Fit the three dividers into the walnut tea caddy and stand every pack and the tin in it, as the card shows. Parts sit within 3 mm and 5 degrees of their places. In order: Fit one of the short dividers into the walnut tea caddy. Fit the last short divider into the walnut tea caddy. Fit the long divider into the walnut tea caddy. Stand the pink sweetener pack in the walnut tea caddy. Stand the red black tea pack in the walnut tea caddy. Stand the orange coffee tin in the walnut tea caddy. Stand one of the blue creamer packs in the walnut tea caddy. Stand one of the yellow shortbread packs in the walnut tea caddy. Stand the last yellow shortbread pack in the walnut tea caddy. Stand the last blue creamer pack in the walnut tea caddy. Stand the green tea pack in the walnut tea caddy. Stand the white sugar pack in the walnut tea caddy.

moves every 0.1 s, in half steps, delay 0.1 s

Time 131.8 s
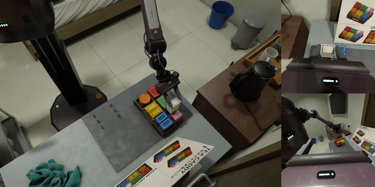C561 R376631347592507537537511408110e253601374 L548707352544568442420500439050e504608449

L498542502
L498542500
L496536499
L494530501
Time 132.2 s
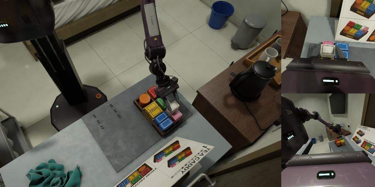C561 R377631347592507537536511408110e253601374 L548716352544569442421500439050e505613446

L497530503
L498532502
L497528503
L497522503
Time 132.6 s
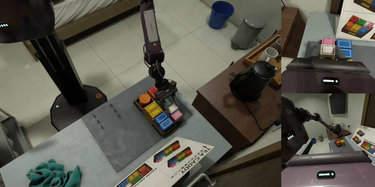C561 R376631347592507537536511408110e253601374 L548724352544569442420500439050e505618442

L498514502
L498506502
L498500500
hold
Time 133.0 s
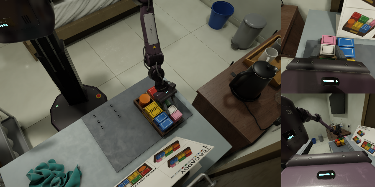C561 R376631347592507537537511408110e253601374 L548727352544569442420500439050e505621441

hold
hold
L498498502500500500519
hold
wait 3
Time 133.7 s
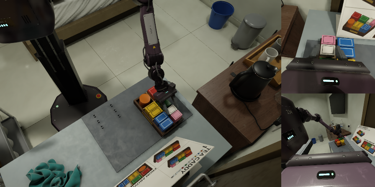C561 R376631347592507537537511408110e253601374 L548727352544569442421500439061e505621441

L498498500
L498488500
L498470500
L499446504
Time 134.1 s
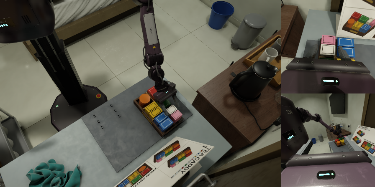C561 R376631347592507537537511408110e253601374 L548726352544569442421500439069e505620441

L498424509
L499410515
L499408523502500502500
L500424541e488442548
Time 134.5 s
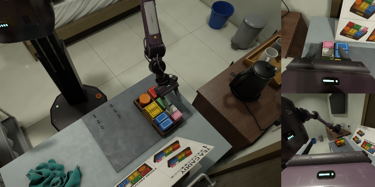C561 R376631347592507537537511408110e253601374 L548711354544569442421500439069e505610448

L503452565502500502500e482448549
L504478569503500503500e482460541
L503492554e488474523
L501498535
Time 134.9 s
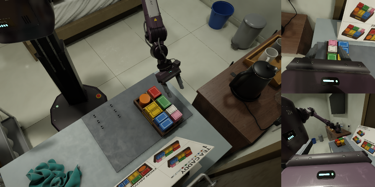C561 R376631347592507537537511408110e253601374 L548700366543571444421500439069e501598458

L499500515
hold
hold
hold
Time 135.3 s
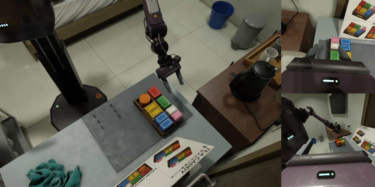C561 R377631347592507537537511408110e253601374 L549700370543571444421500439069e500596459

hold
hold
hold
hold
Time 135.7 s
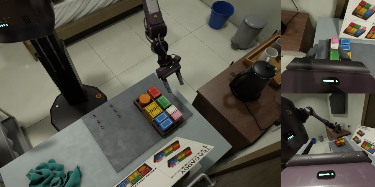C561 R376631347592507537537511408110e253601374 L549700370543571444421500439069e500596459

hold
hold
hold
hold
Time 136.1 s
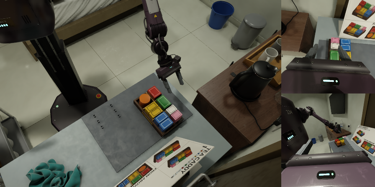C561 R376631347592507537537511408110e253601374 L549700370543571444421500439069e500596459

hold
